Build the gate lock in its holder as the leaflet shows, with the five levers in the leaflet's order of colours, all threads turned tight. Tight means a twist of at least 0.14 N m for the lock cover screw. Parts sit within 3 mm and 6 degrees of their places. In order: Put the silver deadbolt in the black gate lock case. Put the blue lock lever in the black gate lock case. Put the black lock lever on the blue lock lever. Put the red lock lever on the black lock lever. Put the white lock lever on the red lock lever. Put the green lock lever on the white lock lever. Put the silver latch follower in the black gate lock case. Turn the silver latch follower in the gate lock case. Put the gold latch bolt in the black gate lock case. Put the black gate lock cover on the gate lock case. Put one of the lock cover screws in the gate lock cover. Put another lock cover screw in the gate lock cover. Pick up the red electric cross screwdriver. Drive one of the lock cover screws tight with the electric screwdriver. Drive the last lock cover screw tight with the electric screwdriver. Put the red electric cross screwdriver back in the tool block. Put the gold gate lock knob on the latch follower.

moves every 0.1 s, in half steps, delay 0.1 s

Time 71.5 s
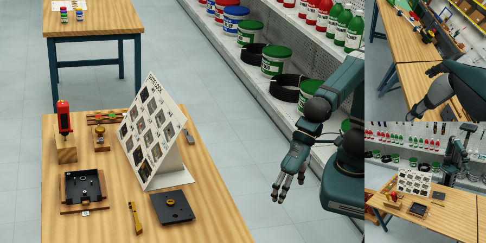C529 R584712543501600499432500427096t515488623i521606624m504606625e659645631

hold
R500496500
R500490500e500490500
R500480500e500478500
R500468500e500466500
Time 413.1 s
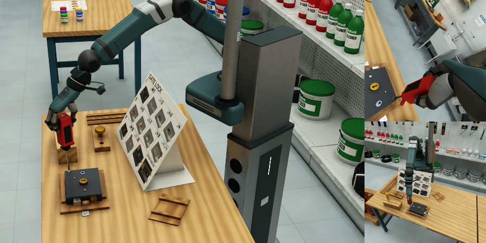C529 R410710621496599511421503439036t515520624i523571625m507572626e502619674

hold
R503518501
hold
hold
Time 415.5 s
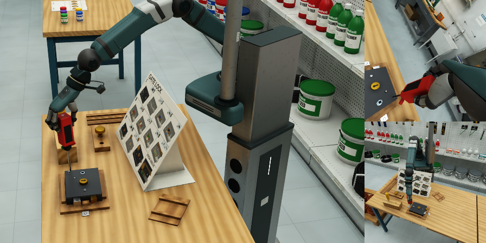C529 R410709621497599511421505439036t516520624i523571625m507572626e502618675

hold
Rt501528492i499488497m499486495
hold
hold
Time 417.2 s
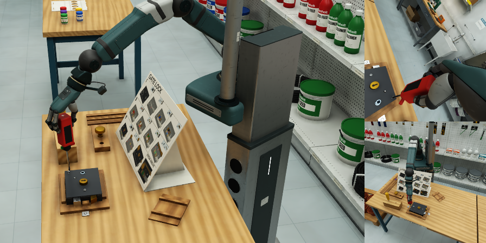C529 R410710621494599512423503436036t516520624i524571625m506572626e502618674

hold
hold
hold
hold
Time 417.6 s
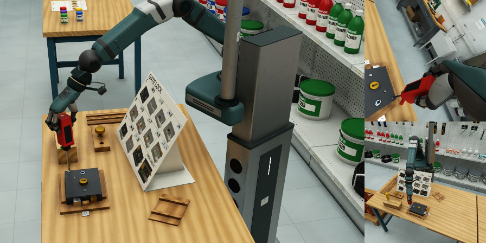C529 R410710621494599512423503436036t514520624i524571625m506572626e502618674

hold
R503502501
R502498499
R502496499
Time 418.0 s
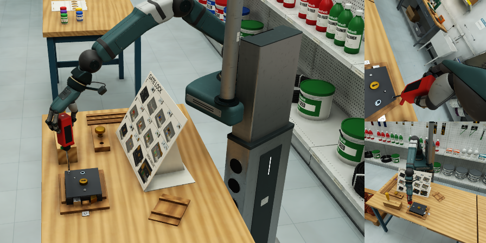C529 R410710621494599512423503436036t514520624i524571625m506572626e502618674

R500494500
hold
Rt503527493
R500500500
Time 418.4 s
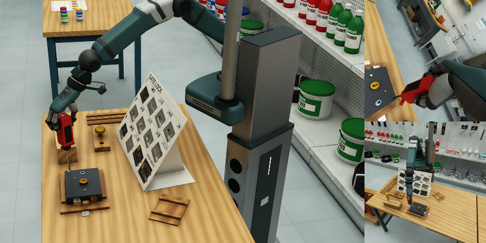C529 R410710620494599512423503436036t514520624i524571625m506572626e502618674

R500502500
R501504502
R501504502
R501506502
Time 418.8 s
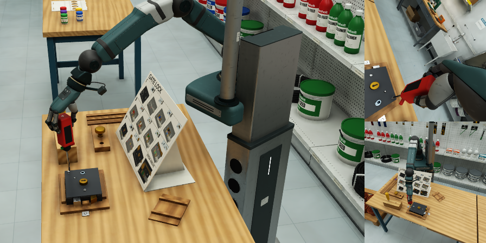C529 R410710620494599512423503436036t515520624i524571625m506572626e502618674

R500508500
R502510499
hold
R501510502
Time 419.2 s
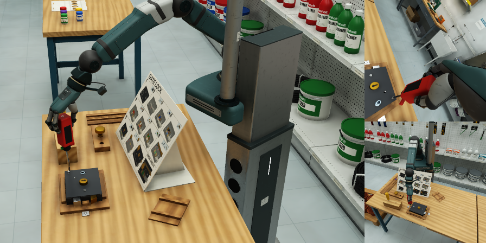C529 R410710620494599512423503436036t515520624i524571625m506572626e502619674

hold
hold
hold
hold
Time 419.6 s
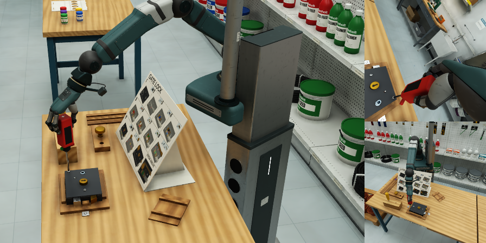C529 R410711620494599512423503436036t515520624i524570625m506572626e502619674

hold
hold
hold
hold
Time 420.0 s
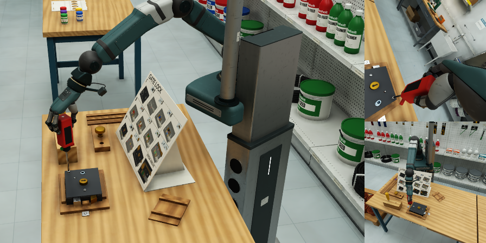C529 R410711620494599512423503436036t515520624i524570625m506572626e502619674

hold
R501508502
R501510502
hold
